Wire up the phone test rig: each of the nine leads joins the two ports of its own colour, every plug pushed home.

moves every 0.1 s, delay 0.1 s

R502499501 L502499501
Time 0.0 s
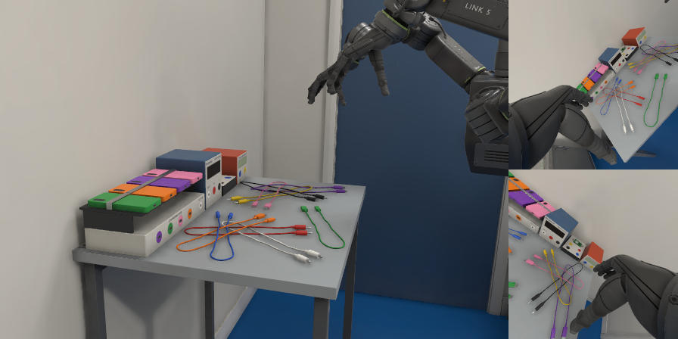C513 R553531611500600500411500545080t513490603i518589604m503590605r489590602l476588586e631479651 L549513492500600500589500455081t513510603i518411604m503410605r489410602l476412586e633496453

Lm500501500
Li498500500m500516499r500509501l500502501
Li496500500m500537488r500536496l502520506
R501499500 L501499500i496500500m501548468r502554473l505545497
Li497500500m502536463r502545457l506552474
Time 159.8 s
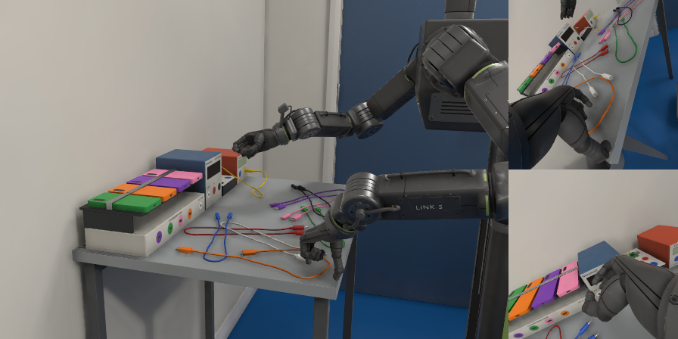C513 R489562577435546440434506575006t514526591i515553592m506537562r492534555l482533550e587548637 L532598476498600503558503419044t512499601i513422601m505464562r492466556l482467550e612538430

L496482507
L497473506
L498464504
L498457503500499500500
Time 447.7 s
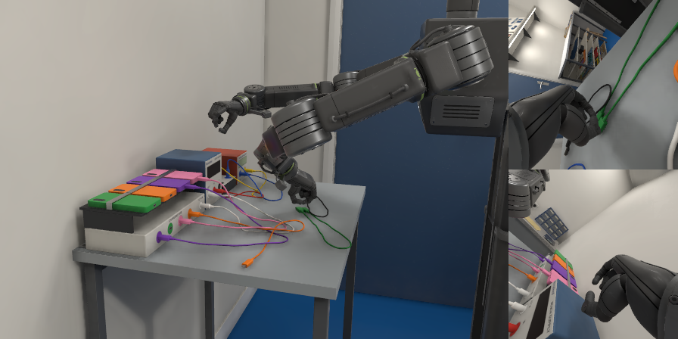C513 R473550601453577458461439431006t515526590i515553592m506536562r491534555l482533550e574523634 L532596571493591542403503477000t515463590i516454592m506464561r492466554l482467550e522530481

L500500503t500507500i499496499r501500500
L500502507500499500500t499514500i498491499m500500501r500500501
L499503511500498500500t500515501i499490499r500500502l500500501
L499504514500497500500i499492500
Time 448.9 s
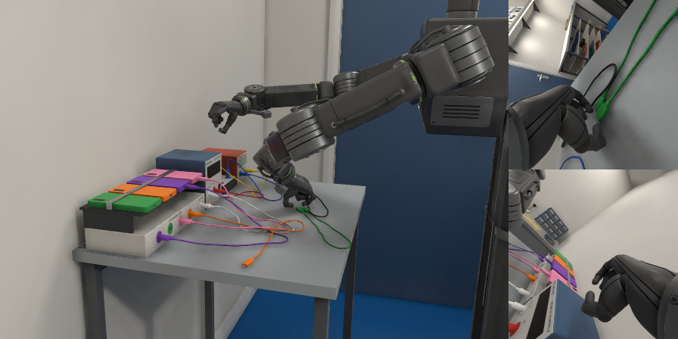C513 R473551601453577458461439431006t515526590i515553592m506536562r491534555l482533550e574523634 L530602580491591541404503472013t514479591i514442591m506464562r492466556l482467550e525534491

hold
hold
Lt500499500
Lt500495500i500504501
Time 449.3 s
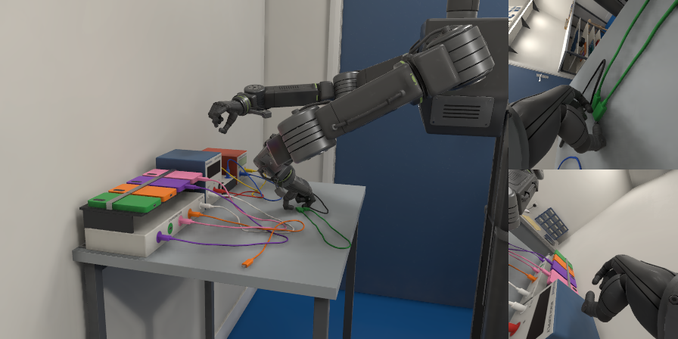C513 R473551601453577458461439431006t515526590i515553592m506536562r491534555l482533550e574523634 L530603581491591541404503472013t514479590i514442591m506464562r492466556l482467550e525535492

hold
Li501505500
Li501506500
hold
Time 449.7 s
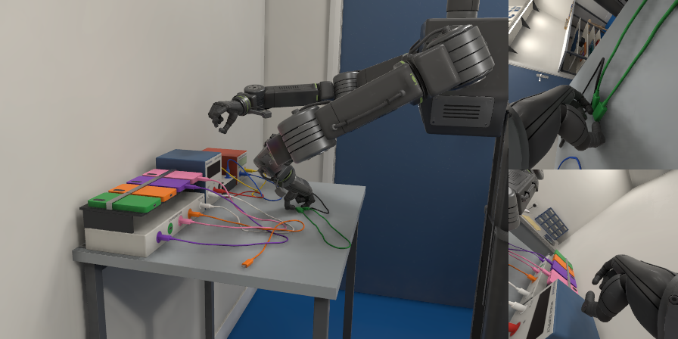C513 R473551601453577458461439431006t515526590i515553592m506536562r491534555l482533550e574523634 L530603581491591541404503472005t514474591i515448592m506464562r492466556l482467550e525535492

Lt500499500i500505500
Lt501498500i501505500
Lt500501499i500502499
Lt501499498i501503498m500500498r500500498l500500498
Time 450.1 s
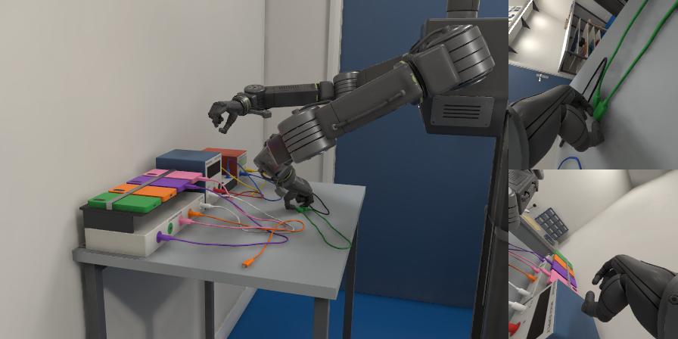C513 R473551601453577458461439431006t515526590i515553592m506536562r491534555l482533550e574523634 L530603581491591541404503472004t514474590i515451592m506464562r492466556l482467550e525535492

Lt501498498m500500497l501500498
Lt501496499i501504499r500500497
Lt500497500i500503500m500500497l501500498
Lt500498500i500502500m500500497r500500498l500500498
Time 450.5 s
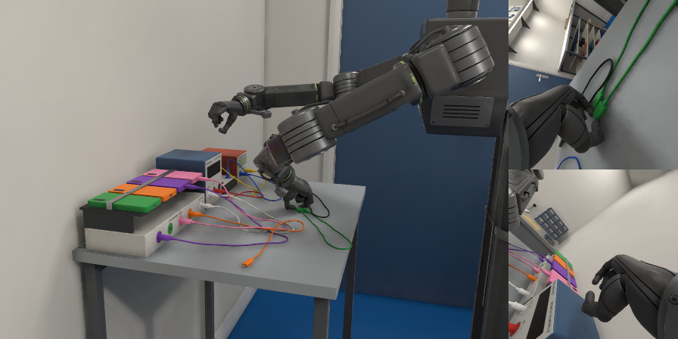C513 R473550601453577458461439431006t515526590i515553592m506536562r491534555l482533550e574523634 L530603580491591541404503472003t515473590i516452591m506464558r492466553l483467548e525535492

Lr500500498
Lm500499499r500499498l500499499
Ll500499499
hold
L500499501
L498499504500499500500
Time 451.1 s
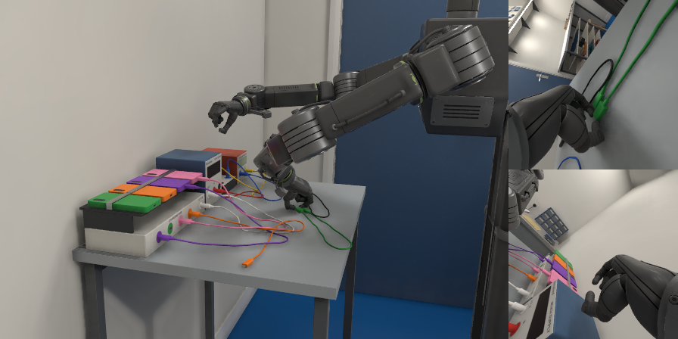C513 R473551601453577458461439431006t515526590i515553592m506536562r491534555l482533550e574523634 L530603580491591541404503472003t515473590i516452591m506463557r492465551l482466546e525535492

L495498509500497500500
L491498512500494500500
L488499514501491500500
L486499515501489500500e502498513
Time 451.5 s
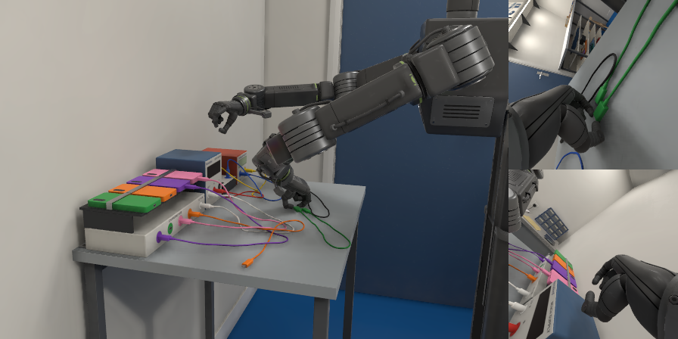C513 R473551601453577458461439431006t515526590i515553592m506536562r491534555l482533550e574523634 L528602584489591541405503468003t515473590i515452592m506463557r492465551l482466546e526535495

L486499515500488500500
L486499514500489500500
L489500510500491500500
L493499507500494500500t500499499i500501499
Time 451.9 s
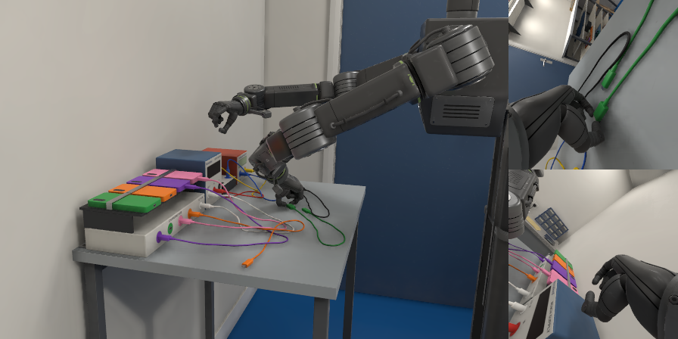C513 R473551601453577458461439431006t515526590i515553592m506536562r491534555l482533550e574523634 L522603589484591539411504455003t515473590i516452592m506463557r492465551l482466546e527534499

L496499503t500499500i500501500
Lt500501500i500499500
Lt500502500i500498500
Lt500502500i500498500
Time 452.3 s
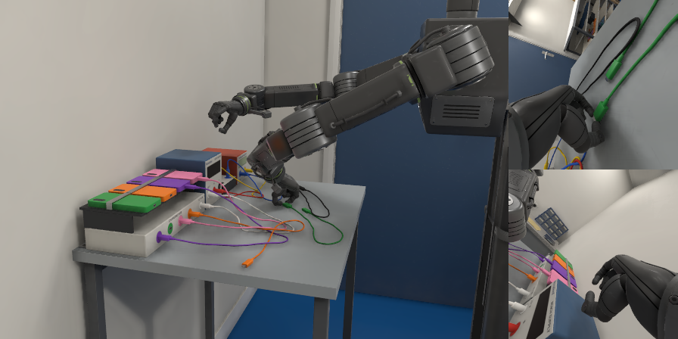C513 R473551601453577458461439431006t515526590i515553592m506536562r491534555l482533550e574523634 L521603590483591538412504453005t514474590i515451592m506463557r492465551l482466546e527534500

Lt500503500i500497500
Lt500504500i499494500m500500502r500500501l500500501
Lt500502500i499494500m500501503r500501502l500501502
Lm500501504r500501504l500501503
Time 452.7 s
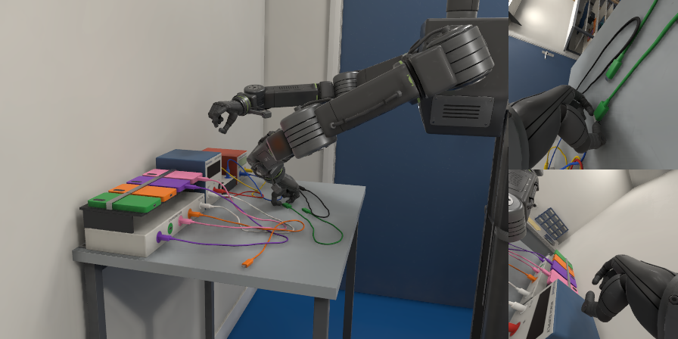C513 R473551601453577458461439431006t515526590i515553592m506536562r491534555l482533550e574523634 L521603590483591538412504453011t514478590i515445592m506463559r492466552l482466547e527534500

Lm500500503r500501503
Lm500500502
Lr500500501l500500501
L501497499m500500501
L502490498
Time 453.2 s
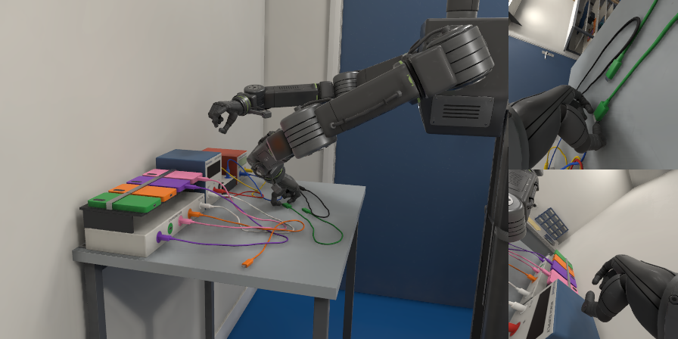C513 R473551601453577458461439431006t515526590i515553592m506536562r491534555l482533550e574523634 L521603590483591538412504453012t514478590i514444592m506464562r492466555l482467549e527534500

L503484495t500497500i500504500r500500501
L506480489t500498500i500502499
L508480484t500496499i501504498m500500498r500500498l500500498
L509483484t500499500i500501500m499500500r499500500l500500501
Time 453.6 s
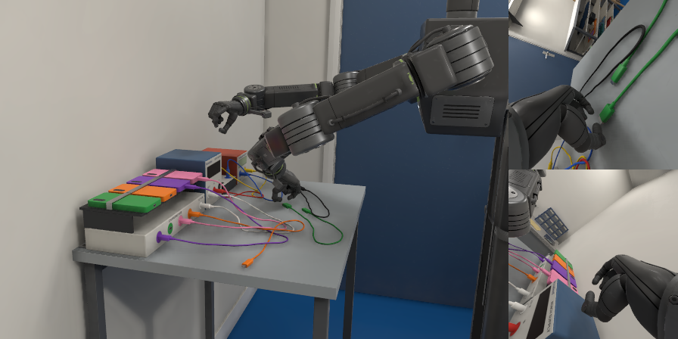C513 R473551601453577458461438431006t515526590i515553592m506536562r491534555l482533550e574523634 L522598589483591538412503453009t514476590i515446591m506464562r492466555l482467550e524531495

L507488487t500499499i500503499r500500499l501500500
Lt500500501i500500501m500500501r500500501l501500501
L503497496t500499500i500501500
Lt500497499i500503499m500500498r500499498l500500498
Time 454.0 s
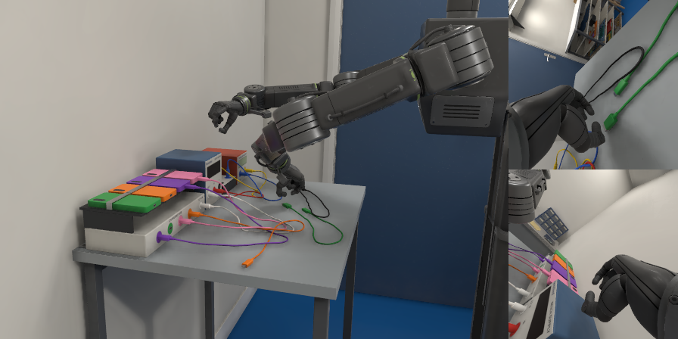C513 R473551601453577458461439431006t515526590i515553592m506536562r491534555l482533550e574523634 L524594585483591538412504453007t514475590i515447591m505464562r492466555l483467550e522529491

Lt500499500i500500501m500500501r500500501l500500501
Li500499501r500500501l500500501
Lt500501501
Li500499500
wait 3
L500499498
hold
hold
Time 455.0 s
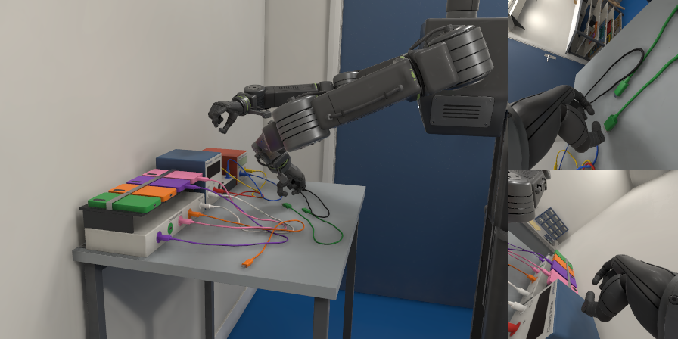C513 R473551601453577458461439431006t515526590i515553592m506536562r491534555l482533550e574523634 L524594585483591538412504453006t514474590i515447592m505464563r492466556l482467550e522529491

hold
L501504496501501501500
L502508493501502501500
L503514490501503501500e503507497
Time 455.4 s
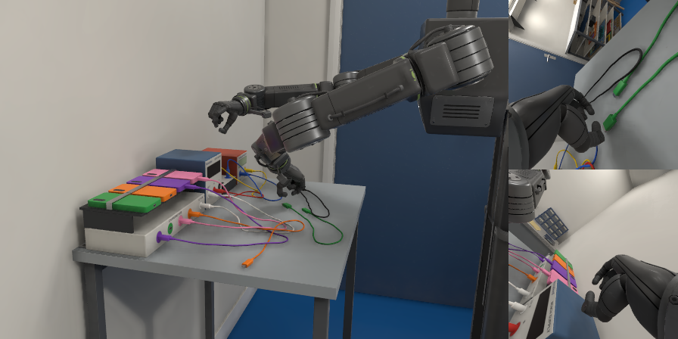C513 R473551601453577458461439431006t515526590i515553592m506536562r491534555l482533550e574523634 L524596584483590539411503454006t514474590i515447592m505464563r492466556l482467550e523530490

L503517488500503500500
L503518490500503500500
L502516494
L502512497
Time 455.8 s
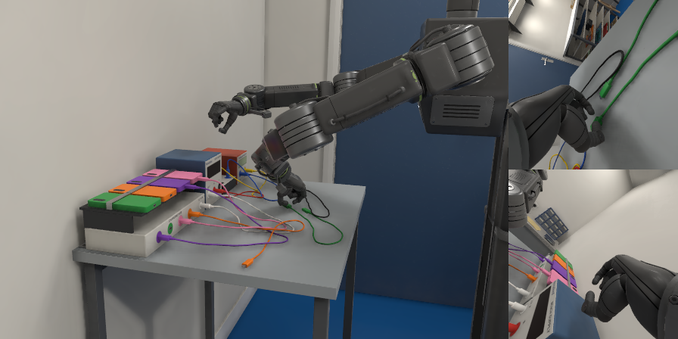C513 R473551601453577458461439431006t515526590i515553592m506536562r491534555l482533550e574523634 L525602581484590540410503457006t514474590i515447592m505464563r492466556l482467550e524533489

L501508499
hold
hold
hold
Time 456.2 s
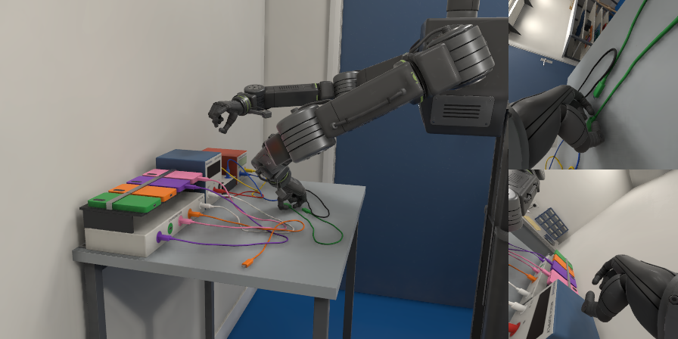C513 R473551601453577458461439431006t515526590i515553592m506536562r491534555l482533550e574523634 L525603581484590540410503457006t514474590i515447591m505464563r492466556l482467550e525534490

Lt500498500i500503500
Lt500496500i500505500
hold
Li500504501
Lt500498501i500504501
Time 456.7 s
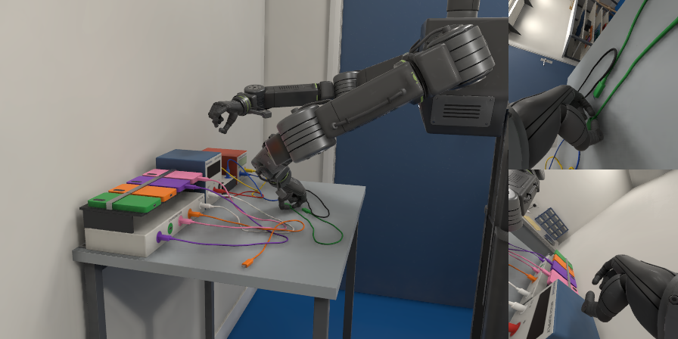C513 R473550601452577458461438431006t515526590i515553592m506536562r491534555l482533550e574523634 L525603581484590540410503457000t514470590i515451591m505464563r492466556l482467550e525534490

Li500504501
Lt500497500i500505500
Lt500496500i500505500
L500502498t501500500i500501500
Lt501498498i501503498m500500499r500500499l500500499
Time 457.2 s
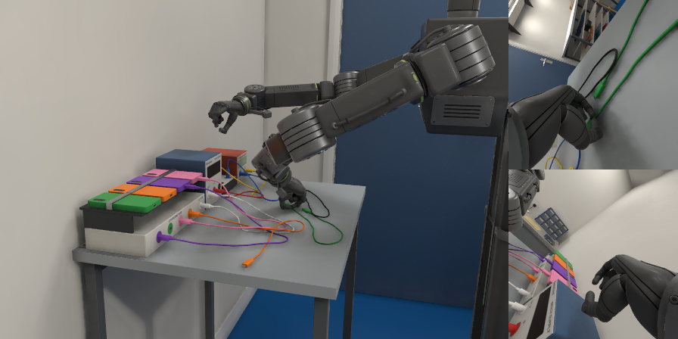C513 R473550601452577458461439431006t515526590i515553592m506536562r491534555l482533550e574523634 L525603581485590540410504457000t514469591i515453592m505464563r492466556l482467550e525534490

Lt501497497i501504497m500500497r500500497l500500498
hold
Lm500500497l501500498
Lm500500497r500500498l501500498
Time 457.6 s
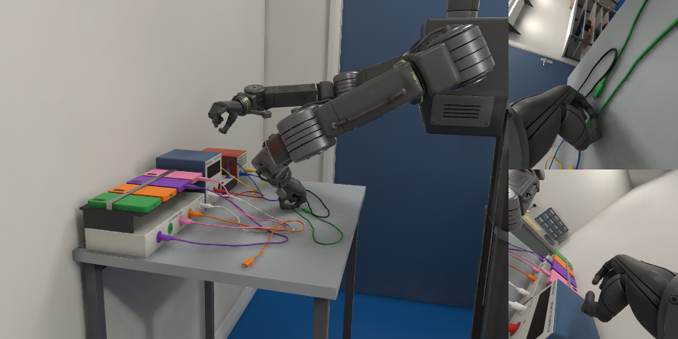C513 R473550601452577458461439431006t515526590i515553592m506536562r491534555l482533550e574523634 L525603581484590540410503457000t514469590i516453591m505464559r492466553l483467548e525534490

Lt501496499i501504499r500500498
hold
Lm500500497r500500498l500500498
hold
L500501498
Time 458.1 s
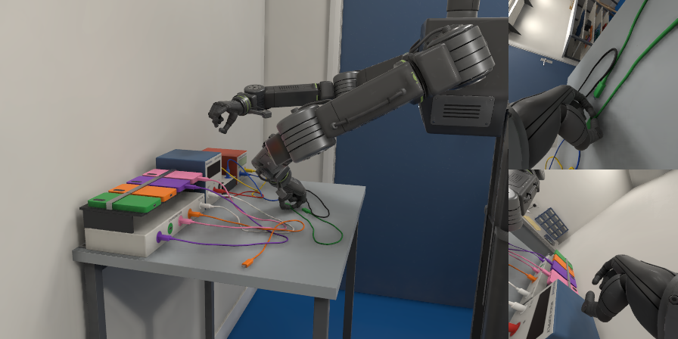C513 R473550601452577458461439431006t515526590i515553592m506536562r491534555l482533550e574523634 L525603581484590540410503457000t515469590i516453591m505464556r492466550l483467545e525534490

L500499498
L500496498m500499499r500499499l500499499
L498488496500499500500
L495475492500497500500t500497498
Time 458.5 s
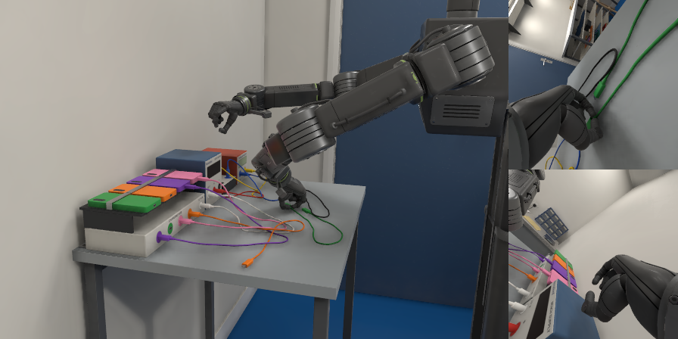C513 R473551601453577458461439431006t515526590i515553592m506536562r491534555l482533550e574523634 L525602581484590540410503457000t515469590i516454592m505463554r492466549l482466544e524533489

L488462484500494500500t500498499i499502499m500500501r499499500e485475477
L478452474500489500500m500500502l500500501e483467465
L470448464500486500500i500502499r500500501e485463455
L466448458500483500500r500500501e490464450
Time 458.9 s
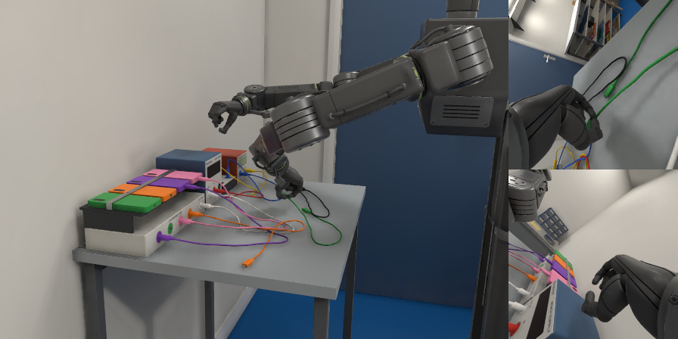C513 R473550601453577458461438431006t515526590i515553592m506536562r491534555l482533550e574523634 L518588574480590538415503447000t514469590i516454592m505463556r491465550l482466545e519523478

L466454452500483500500t501497498i501503498e496467446
L466462447500482500500t501496498i501504498e502472444
L467474442500482499500r500500499e508479444
L468485437500482499500m500500499r500499499l500500499e514486444
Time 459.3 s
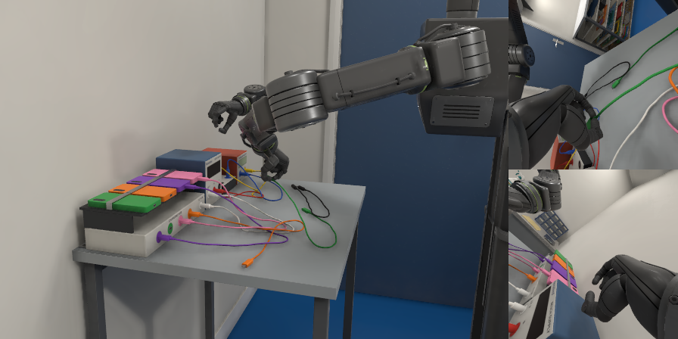C513 R473551601453577458461439431006t515526590i515553592m506536562r491534555l482533550e574523634 L507575559473590534426503433000t515469590i516454592m505463556r492465550l482466545e519513459

L467497436500482500500r500499498l500499499e517494450
L465508438500482500500m500500498e519500456
L461520445500482500500e516507470
L455530454500482500500e511514485
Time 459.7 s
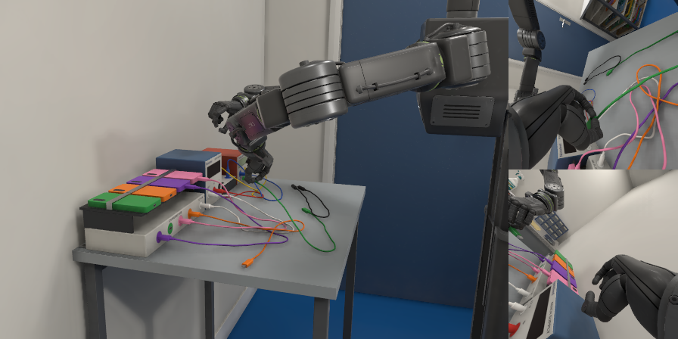C513 R473550601453577458461439431006t515526590i515553592m506536562r491534555l482533550e574523634 L495575538467590528442504419000t515469590i516454592m505463555r492464548l482465544e525512444

L452539461499483500500t500497499i500502499m500500501r500500501e507520497
L449543467499483501500m500500502r500501501l501501501e503524507
L451543472499484501500i500503499e501526514
L455538478500486501500t500496498i500504498e499525519
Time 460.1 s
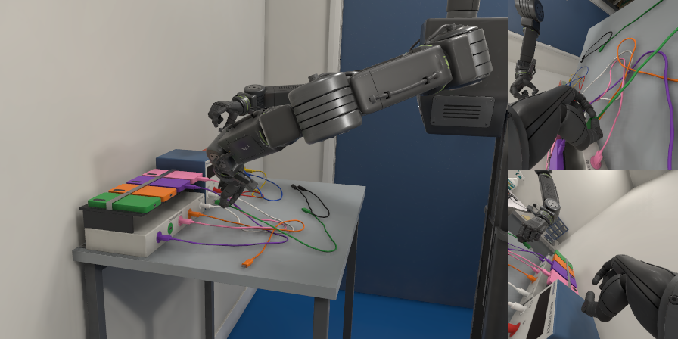C513 R473551601453577458461439431006t515526590i515553592m506536562r491534555l482533550e574523634 L477589524462591520461504408000t515469591i516454592m505463556r492465549l482466545e526519444

L462529485500489501500
L470519492500493501500m500500499r500499499l500499499
L478510498i501505498
L485504502
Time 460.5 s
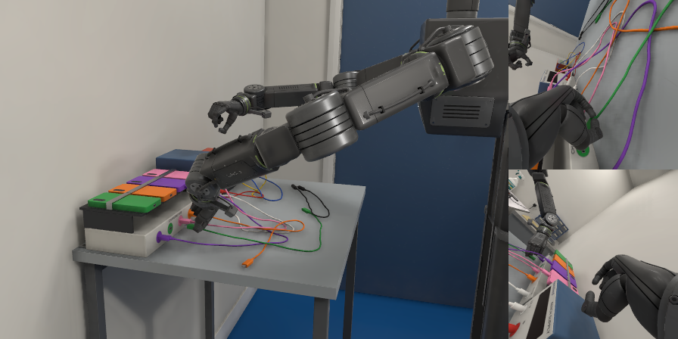C513 R473551601453577458461439431006t515526590i515553592m506536562r491534555l482533550e574523634 L466597520461590516470504405000t514469591i515454592m505463555r492465549l482466545e526525450

Lt501496498i501504498m500500499
L497499502t501497499i501503498m500500501
Lr500501501l500501501
hold
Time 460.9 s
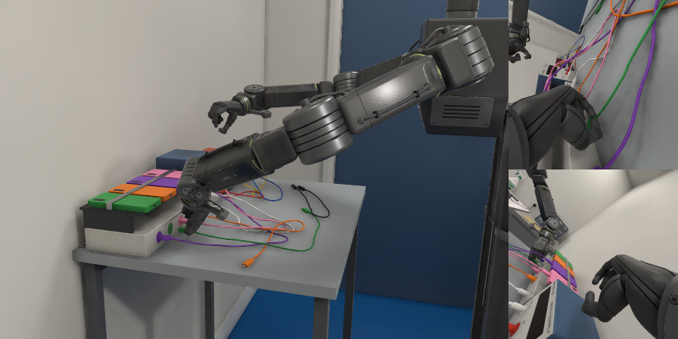C513 R473551601453577458461439431006t515526590i515553592m506536562r491534555l482533550e574523634 L463598520460590516470504405000t515469591i516454592m505463555r492464549l482465544e525526452

Lm500500501r500501502l500501502
L501499500500499500500
hold
hold
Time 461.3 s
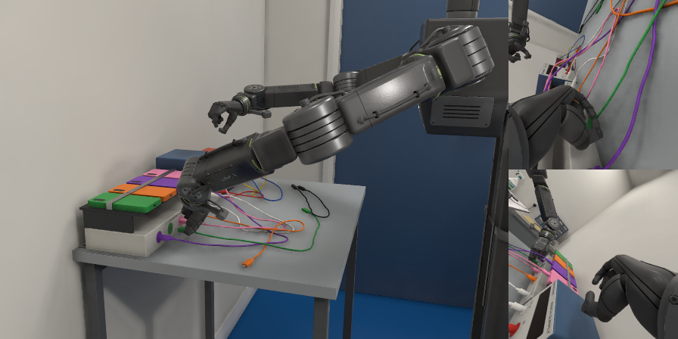C513 R473551601453577458461439431006t515526590i515553592m506536562r491534555l482533550e574523634 L462598520460590516471503404000t515469591i516454592m505463556r492466551l482466546e525526452

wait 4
L502499501
hold
hold
hold
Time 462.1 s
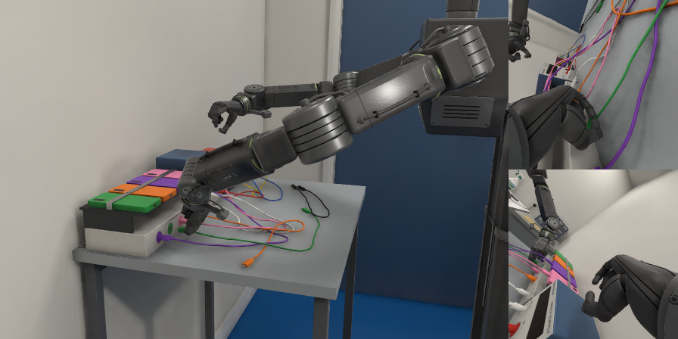C513 R473551601453577458461439431006t515526590i515553592m506536562r491534555l482533550e574523634 L463598520460590515471504404000t515469591i516454592m505463556r492466551l482466546e525526452

L499498500500500499500
L498498501499499498500
L496498501499498497500
L495498502499498497500
L495498502499499497500
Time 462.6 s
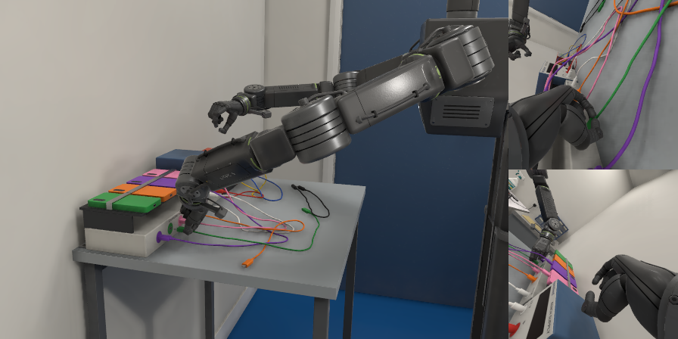C513 R473551601453577458461439431006t515526590i515553592m506536562r491534555l482533550e574523634 L461597521462591514472503404000t515469591i516454592m505463556r492466551l482466546e524526454

L495498501
L497499501
L497499501
L498499501
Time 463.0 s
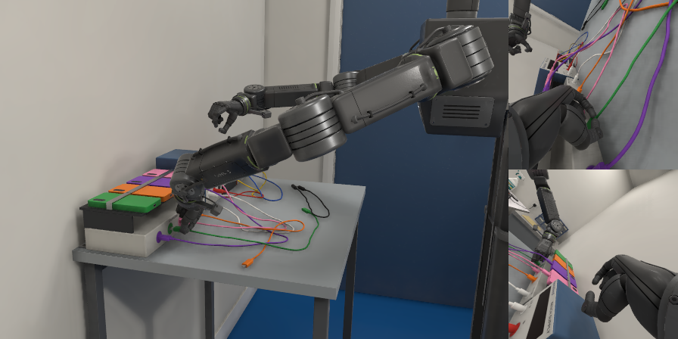C513 R473551601453577458461439431006t515526590i515553592m506536562r491534555l482533550e574523634 L459597521464592513473503404000t515469591i516454592m505463556r492466551l482466546e523526457

L498499500
L497499501500500501500
L497499501501500502500
L496499501501501502500
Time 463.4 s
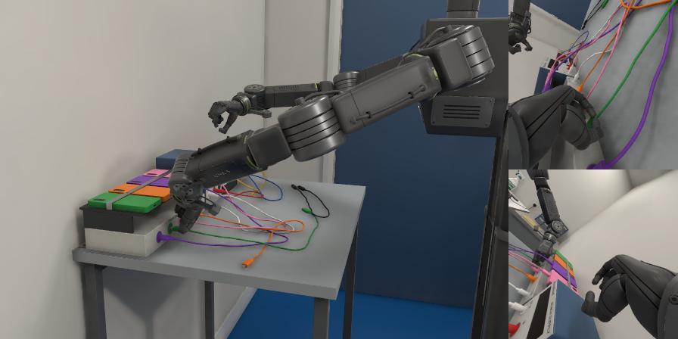C513 R473550601452577458461439431006t515526590i515553592m506536562r491534555l482533550e574523634 L459597521464592514473503404000t516469591i516454591m505463556r492466551l482466546e523526458

L495499501501501502500t499496498i500503499
Lr500500499l500500499
Lt499495498i500504499m500500499r500499499
L496499501500499501500i500504498r500499498l500499498
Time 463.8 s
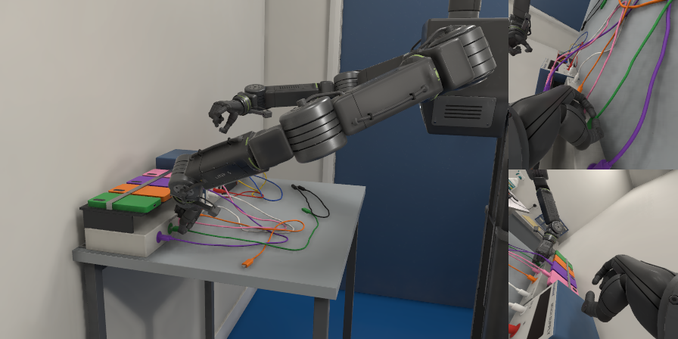C513 R473550601452577458462439431006t515526590i515553592m506536562r491534555l482533550e574523634 L459597521462592515471504404000t516470591i517455591m505463556r492465550l482466545e523527458

Lm500500498
hold
hold
hold
